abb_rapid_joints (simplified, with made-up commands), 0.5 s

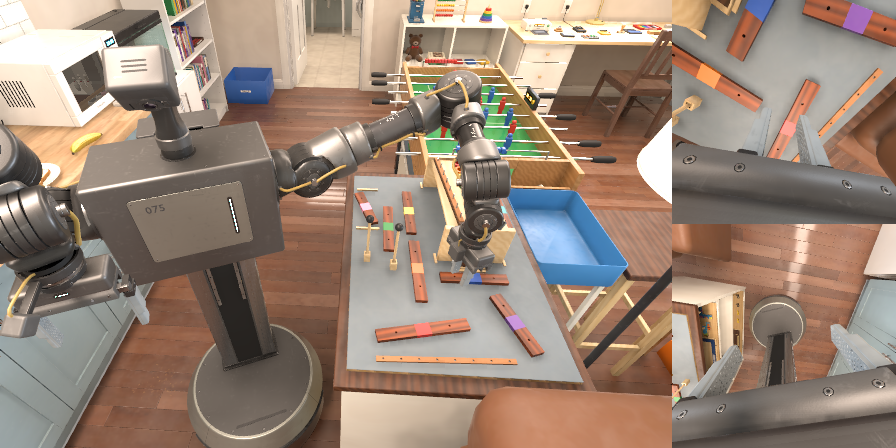R joints 139 25 -94 126 -75 46 -165, 358 -146 381, 0 0 -100, 0 -100 0, 110. L joints 6 110 -16 120 -72 12 27, 310 573 167, -1 0 -100, 100 -1 -1, 32. Torso joints 747. Base. Camera 764 93 866, -70 24 -67, 33 95 0
T_ROB_R: MoveAbsJ [139.5,25.4,-93.6,126.1,-75.4,46.1,-164.6], v10, fine, tool0;
T_ROB_R: g_MoveTo 110.0;
T_ROB_L: MoveAbsJ [5.7,109.8,-15.7,119.6,-72.3,12.4,27.2], v10, fine, tool0;
T_ROB_L: g_MoveTo 31.8;
Set_torso [747.0];
Set_base [0.0,0.0,0.0];

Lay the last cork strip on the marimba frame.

T_ROB_R: MoveAbsJ [139.4,25.3,-93.6,125.8,-75.5,46.2,-164.7], v10, fine, tool0;
T_ROB_L: MoveAbsJ [-34.3,120.9,12.4,114.4,-56.5,12.7,25.5], v400, fine, tool0;
